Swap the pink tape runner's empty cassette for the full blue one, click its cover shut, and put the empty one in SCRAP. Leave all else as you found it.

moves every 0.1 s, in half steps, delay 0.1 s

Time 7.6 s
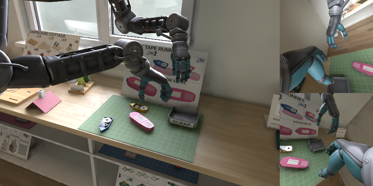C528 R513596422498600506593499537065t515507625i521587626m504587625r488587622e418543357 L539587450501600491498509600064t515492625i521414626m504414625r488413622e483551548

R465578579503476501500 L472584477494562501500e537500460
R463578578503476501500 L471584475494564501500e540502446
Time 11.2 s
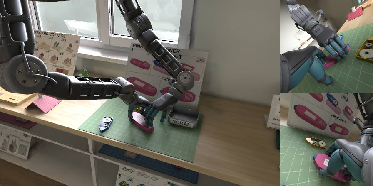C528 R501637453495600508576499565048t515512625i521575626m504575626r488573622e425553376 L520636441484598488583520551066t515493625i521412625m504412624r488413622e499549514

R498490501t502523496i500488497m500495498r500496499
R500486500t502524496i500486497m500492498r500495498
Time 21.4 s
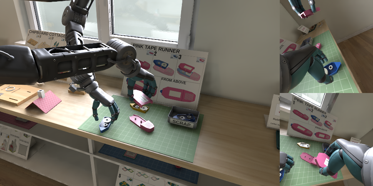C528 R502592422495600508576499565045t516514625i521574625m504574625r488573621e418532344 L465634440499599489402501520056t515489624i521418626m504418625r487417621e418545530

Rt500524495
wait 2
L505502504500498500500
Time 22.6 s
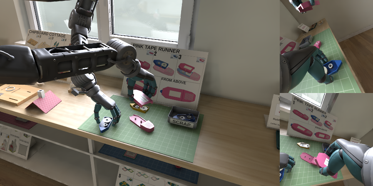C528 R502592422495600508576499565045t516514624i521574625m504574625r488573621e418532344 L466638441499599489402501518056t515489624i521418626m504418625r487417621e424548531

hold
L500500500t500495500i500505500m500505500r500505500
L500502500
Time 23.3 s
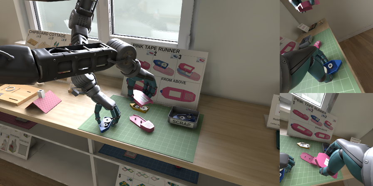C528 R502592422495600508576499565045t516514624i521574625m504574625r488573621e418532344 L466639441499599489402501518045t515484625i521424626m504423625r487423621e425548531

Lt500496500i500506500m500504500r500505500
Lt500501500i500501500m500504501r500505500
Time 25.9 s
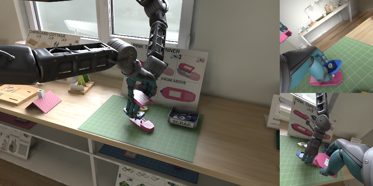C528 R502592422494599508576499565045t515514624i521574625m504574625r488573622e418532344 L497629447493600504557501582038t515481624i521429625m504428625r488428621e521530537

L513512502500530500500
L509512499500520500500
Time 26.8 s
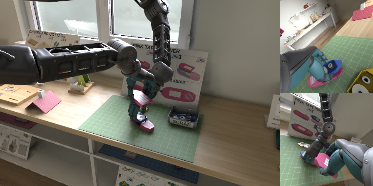C528 R501592422494599509576499565045t515514624i520574626m504574625r488573622e418532344 L500633448494600506576501565038t515481624i521429625m504428625r488428622e521532530

hold
L501500502498500504500
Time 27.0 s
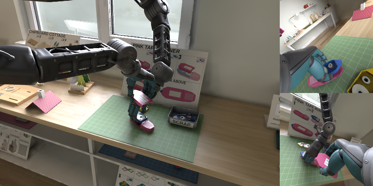C528 R501592422494599509576499565045t515514624i520574626m504574625r488573622e418532344 L500633448494600506576501565038t516481624i521429625m504428625r488429621e521532530

L503502505493502509500
L504504507492504510500
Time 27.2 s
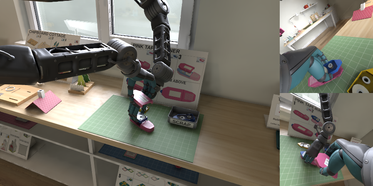C528 R501592422494599509576499565045t515514624i520574626m504574625r488573622e418532344 L500633448492600505576502565038t516481624i521429625m504428625r488429621e521532531

L502508503
L502510499
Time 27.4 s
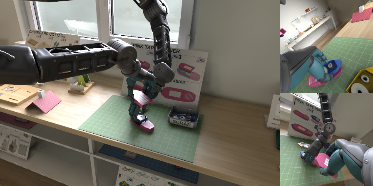C528 R501593423494599509576499565045t515514624i520574626m504574625r488573622e418532344 L500633448489599502576507564038t516481624i521429625m504428625r488429621e520534532

L501510497
L502510499
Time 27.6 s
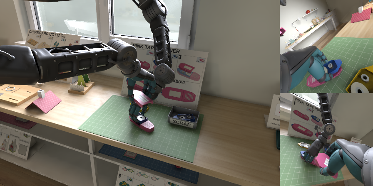C528 R501592422494599509576499565045t515514624i520574626m504574625r488573622e418532344 L500634448488599502577508564038t516481624i521429625m504428625r488429621e519534531

L500510500
L500510500
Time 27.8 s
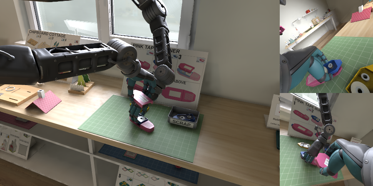C528 R501592422494599509576499565045t515514624i520574626m504574625r488573622e418532344 L501635448488599502577508564038t516481624i521429625m504428625r488429621e519535530

L500510500
L500508500
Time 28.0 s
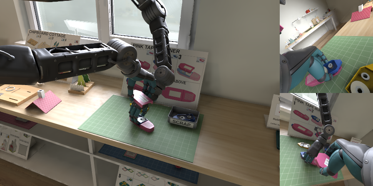C528 R501592422494599508576499565045t515514624i520574626m504574625r488573622e418532344 L501636448488599502577508564038t516481624i521429626m504428625r488429621e518535530

L500508500
hold
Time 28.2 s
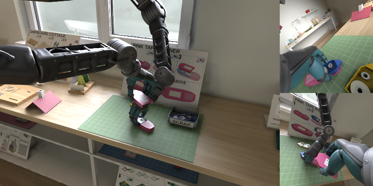C528 R501592422494599509576499565045t515514624i520574626m504574625r488573622e418532344 L501637448488599502577508564038t516481624i521429626m504428625r488429621e518536530

L498500501
hold
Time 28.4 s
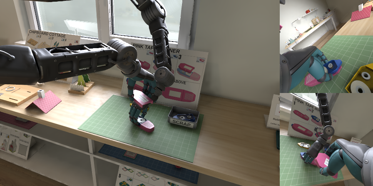C528 R502592422494599509576499565045t515514624i520574626m504574625r488573622e418532344 L501637448488599502577508564038t516481624i521429625m504429625r488429621e517536529

hold
L500500500
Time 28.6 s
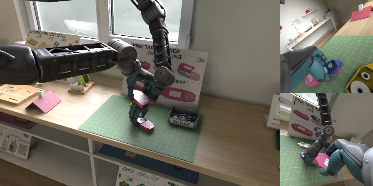C528 R502593422494599509576499565045t515514624i520574626m504574625r488573622e418532344 L500637448488599502577508564038t516481624i521429625m504428625r488429621e518536530

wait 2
Lt500491499i500506499m500502500r500501500
R498500501t502524495i500487497r499496499 L500498500t500498500i500501500m500501500r500501500
R484506505 L498496501t500502500i500498500m500498500r500498500
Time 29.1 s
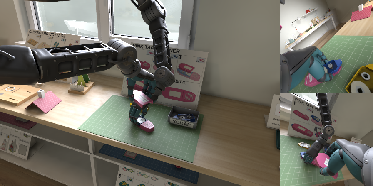C528 R501592422494599509576499565045t515514624i520574626m504574625r488573622e418532344 L500637448488599502577508564038t516482624i521429626m504428625r488429621e518536530

R467512508498498501500 L498494501t500504500i500496500m500496500r500496500
R450518514497498502500 L500482500t500507500i500490500m500491500r500492500
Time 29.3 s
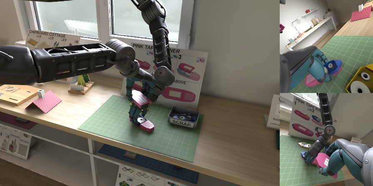C528 R499593423494599508576499565045t516514624i521574625m504573625r487572622e417532344 L500636448488599502577508564041t516483624i521427626m504427625r488428621e518536530

R438524521494498501500 L503470498t500508500i500490500m500491500r500490500
R429538533492496502500 L515460486499500498500t499503500i500493500
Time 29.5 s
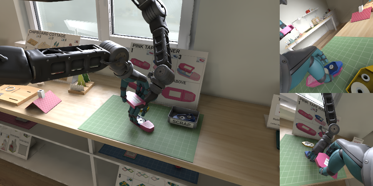C528 R493596425493600507575501566045t516514624i521574625m504573625r487572621e415532344 L500634448488599502577508564050t516487624i521422626m504422625r488423622e518535531

R431552544492496502500t500524495 L530460468
R467564557490496503500 L552474446499498494500
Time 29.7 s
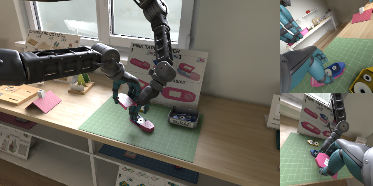C528 R485600428492600503574504567045t516514624i521574625m504573625r487572621e411533346 L502630446489599501577507564057t516490624i521417626m504418625r488418621e520533532

R508572568490494503500 L566492428499498491500e511496433
R542570570492494502500 L577500422499500491500e505498415
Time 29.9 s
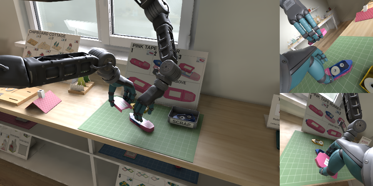C528 R483608435491600500573507568045t516514624i521574625m504573625r487572621e410538351 L508628440492600501576506564056t515489624i521417626m504418625r488417621e522532528

R554566563492496502500 L577500419497500490500e499498412
R559560560494498501500t499524495r501497499 L565500429497500490500
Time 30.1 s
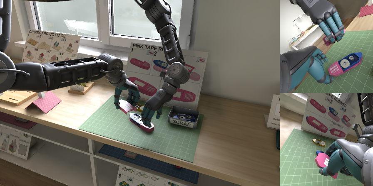C528 R488616442490599496571510569045t516514624i521574625m504573625r487572621e415545359 L517627431495600501576504564056t515489624i521417626m504418625r488417621e522532519

R553556557494498501500 L556500441498498492500
R542550543496498500500 L542500454499498494500
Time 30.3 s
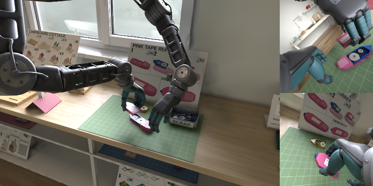C528 R494622449489599494571512570045t516514624i521574625m504573625r487573621e422549367 L524627423498600499576502564056t515489624i521417626m504418625r488417621e521532510

R527546530497498499500 L529500466
R514536515 L515500482501500497500
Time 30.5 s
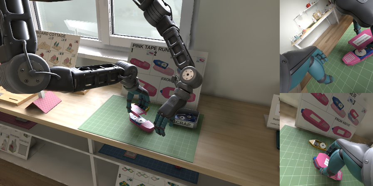C528 R499627453488599492570514570045t516514624i521574625m504574625r488573621e427552374 L528627419499600499576501565056t515489624i521417626m504418625r488417621e520532503

R504526507
R500514500500500500500
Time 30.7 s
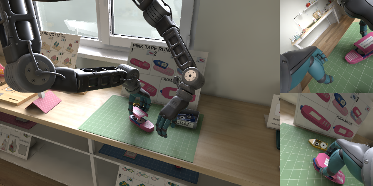C528 R500631454489599492570514570045t516514624i521574625m504574625r488573621e429553377 L529627417500600499576501565056t515489624i521417626m504418625r488417621e519531499

hold
hold
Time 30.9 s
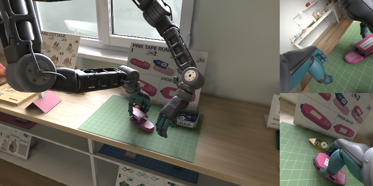C528 R500632454488599492570514570045t516514624i521574625m504574625r488573621e430553378 L529627417500600499576500565056t515489624i521417626m504418625r488417621e519531499

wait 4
R503500501
hold
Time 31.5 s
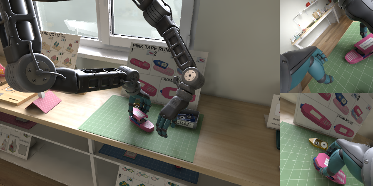C528 R500632454488599492570514570045t516514624i521574625m504574625r488573621e430553378 L529627417500600499576500565056t515489624i521417626m504418625r488417621e519531499

R503498501
hold
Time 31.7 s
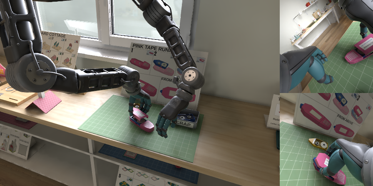C528 R500632454488599492570514570045t516514624i521574625m504574625r488573621e430553378 L529627417500600499576500565056t515489624i521417626m504418625r488417621e519531499

hold
R500502500
R501506497499500498500
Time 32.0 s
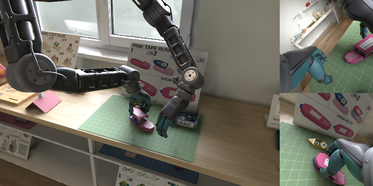C528 R500632454488599492570514570045t516514624i521574625m504574625r488573621e430553378 L529627417500600499576500565056t515489624i521417626m504418625r488417621e519531499

R502508496498500497500
R502510496
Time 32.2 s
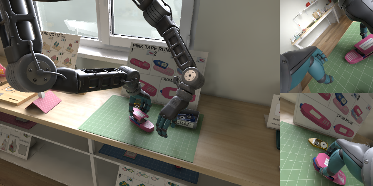C528 R500633454489599492570514570045t516514624i521574625m504574625r488573621e430553378 L529627417500600499576500565056t515489624i521417626m504418625r488417621e519531499

R502510499
R500510500
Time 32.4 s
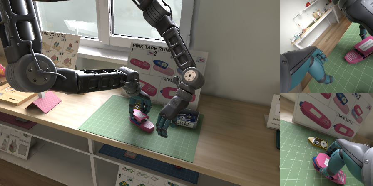C528 R500634453490599491570514570045t516514624i521574625m504574625r488573621e430553379 L529627417500600499576500565056t515489624i521417626m504418625r488417621e519531499

R499508498
R496506498
